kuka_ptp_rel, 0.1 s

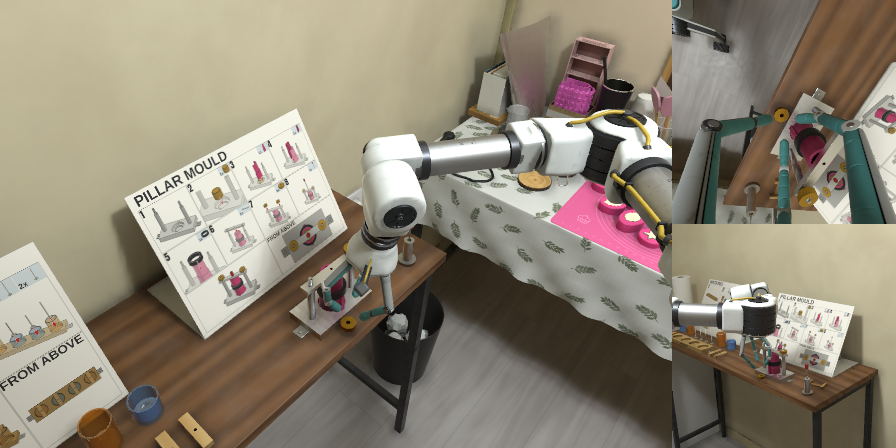R joints 83 71 -83 107 -105 80 -123, 522 -338 75, 22 -6 -97, 92 -32 23, 42, tips 0 -27 199, 24 13 199, -23 14 200. Torso joints 339. Base. Camera 279 223 798, 34 -68 -65, -90 -45 0

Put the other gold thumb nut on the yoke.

PTP_REL {A1 -0.02, A2 0.02, A3 0.01, A4 0.09, A5 -0.02, A6 0.00, A7 0.07}
GRIP(41.7)
